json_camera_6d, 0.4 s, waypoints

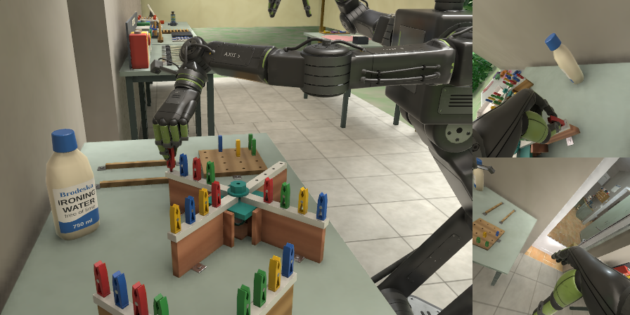R 176 -467 1368, 0 93 37, -100 0 1, 96, tips 15 -12 123, 21 106 124, 4 106 125, -13 107 122, -28 104 102. L -141 -10 911, 1 94 34, 44 -31 85, 0, tips 19 -36 124, 19 -56 125, 7 -45 63, -10 -43 56, -22 -41 51. Base. Camera 464, 0 -93 -38
{"right": {"position": [0.176, -0.467, 1.368], "rotation": [-0.014, 0.373, -0.928, -1.000, -0.002, 0.015], "gripper": 0.096, "thumb": [0.015, -0.012, 0.123], "index": [0.021, 0.106, 0.124], "middle": [0.004, 0.106, 0.125], "ring": [-0.013, 0.107, 0.122], "little": [-0.028, 0.104, 0.102]}, "left": {"position": [-0.141, -0.010, 0.911], "rotation": [-0.900, -0.137, 0.414, 0.436, -0.307, 0.846], "gripper": 0.000, "thumb": [0.019, -0.036, 0.124], "index": [0.019, -0.056, 0.125], "middle": [0.007, -0.045, 0.063], "ring": [-0.010, -0.043, 0.056], "little": [-0.022, -0.041, 0.051]}, "base": [0.000, 0.000, 0.000]}

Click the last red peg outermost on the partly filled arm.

{"right": {"position": [0.175, -0.466, 1.367], "rotation": [-0.015, 0.374, -0.927, -1.000, -0.001, 0.015], "gripper": 0.096, "thumb": [0.015, -0.012, 0.123], "index": [0.021, 0.106, 0.124], "middle": [0.004, 0.106, 0.125], "ring": [-0.013, 0.107, 0.122], "little": [-0.028, 0.104, 0.102]}, "left": {"position": [-0.141, -0.013, 0.910], "rotation": [-0.900, -0.131, 0.417, 0.437, -0.310, 0.845], "gripper": 0.000, "thumb": [0.022, -0.054, 0.117], "index": [0.020, -0.038, 0.117], "middle": [0.007, -0.045, 0.064], "ring": [-0.010, -0.044, 0.056], "little": [-0.021, -0.041, 0.052]}, "base": [0.000, 0.000, 0.000]}
